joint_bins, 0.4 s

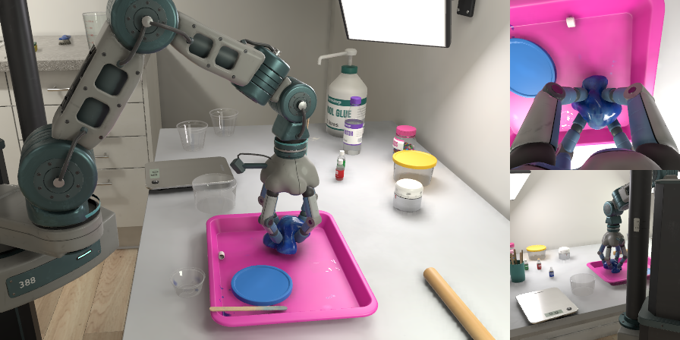R joints -17 -41 26 102 0 52 -26, 427 386 45, 0 0 -100, 10 99 0, 51, tips 0 -30 157, 29 0 157, 0 40 158, -29 0 157. Torso joints 474. Camera 918 -335 547, -57 72 -40, 78 62 0

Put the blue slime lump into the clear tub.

119 124 97 124 128 163 141 75 128 128 128 129 128 128 128 129 128 128 128 128 128
